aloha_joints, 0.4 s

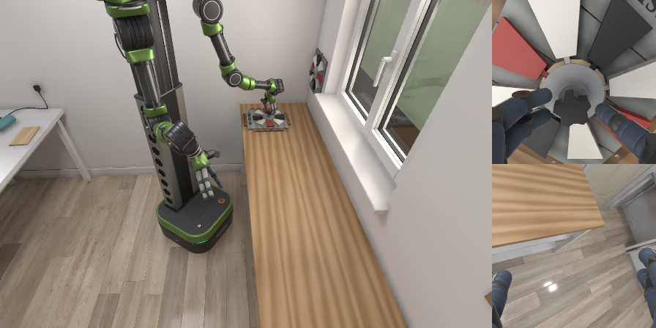R joints 28 5 117 28 -109 36, 548 -396 356, 66 -25 -71, 26 -80 53, 126, tips 0 -75 146, 12 74 147, -12 74 147. L joints 57 13 62 -39 -83 -73, 258 619 69, 1 0 -100, -91 41 -1, 44, tips 0 31 145, 12 -31 146, -12 -31 146. Torso joints 796. Base. Camera 988 -907 1092, -38 63 -67, 85 53 1
[0.997, 0.219, 1.085, -0.686, -1.452, -1.282, 0.35, 0.000, 0.031, 0.145, 0.012, -0.031, 0.146, -0.012, -0.031, 0.146, 0.484, 0.079, 2.034, 0.494, -1.904, 0.631, 1.00, 0.000, -0.075, 0.146, 0.012, 0.074, 0.147, -0.012, 0.074, 0.147, 0.796, 0.000, 0.000, 0.000]

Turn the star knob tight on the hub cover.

[1.097, 0.432, 0.769, -0.236, -1.855, -0.346, 0.35, 0.000, 0.032, 0.145, 0.012, -0.030, 0.146, -0.012, -0.030, 0.146, 0.484, 0.078, 2.035, 0.494, -1.905, 0.631, 1.00, 0.000, -0.075, 0.146, 0.012, 0.074, 0.147, -0.012, 0.074, 0.147, 0.796, 0.000, 0.000, 0.000]
